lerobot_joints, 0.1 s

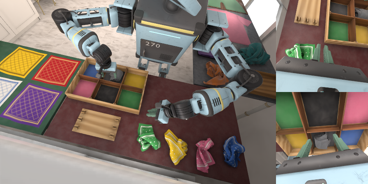R joints 107 68 -92 134 91 -89 57, 326 -280 141, -13 1 -99, 15 -99 -3, 72. L joints 110 31 -101 91 116 -49 132, 513 21 143, -6 -62 -79, -100 10 0, 12. Torso joints 447. Base. Camera 785 -43 793, -51 -4 -86, -22 97 9
{"right_j1.pos": 107.1, "right_j2.pos": 68.1, "right_j3.pos": -92.1, "right_j4.pos": 134.1, "right_j5.pos": 91.1, "right_j6.pos": -89.2, "right_j7.pos": 57.0, "right_grip.pos": 65, "left_j1.pos": 110.3, "left_j2.pos": 30.6, "left_j3.pos": -101.0, "left_j4.pos": 91.0, "left_j5.pos": 116.3, "left_j6.pos": -48.9, "left_j7.pos": 132.1, "left_grip.pos": 11, "t1.pos": 446.7, "forward.pos": 0.0, "left.pos": 0.0, "turn_left.pos": 0.0}

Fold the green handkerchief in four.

{"right_j1.pos": 107.4, "right_j2.pos": 68.2, "right_j3.pos": -91.8, "right_j4.pos": 134.3, "right_j5.pos": 91.4, "right_j6.pos": -89.5, "right_j7.pos": 57.0, "right_grip.pos": 65, "left_j1.pos": 109.6, "left_j2.pos": 22.5, "left_j3.pos": -99.9, "left_j4.pos": 82.7, "left_j5.pos": 107.5, "left_j6.pos": -58.5, "left_j7.pos": 124.8, "left_grip.pos": 11, "t1.pos": 444.9, "forward.pos": 0.1, "left.pos": 0.0, "turn_left.pos": 0.0}
